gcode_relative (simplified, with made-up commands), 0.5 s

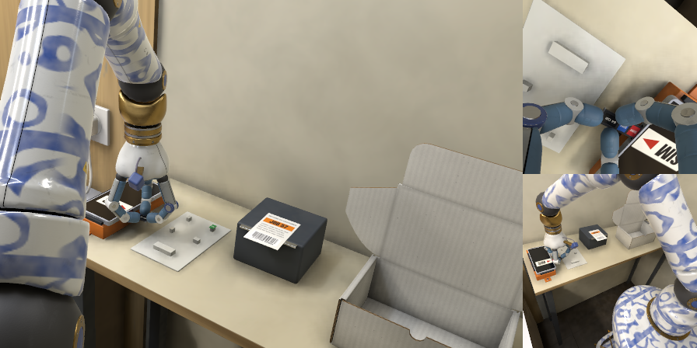R 502 238 28, -1 -5 -100, -7 100 -5, 15, tips 0 -16 132, 14 7 132, -13 7 132. Base. Camera -156 -310 558, 80 40 -44, 50 -86 12

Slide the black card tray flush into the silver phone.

G91 G1 X-2.2 Y0.6 Z-0.4 A1.0 B0.1 C-3.3 S0.4
M100 (index) -1.0 0.0 -1.1
M100 (middle) -0.4 1.1 -0.2
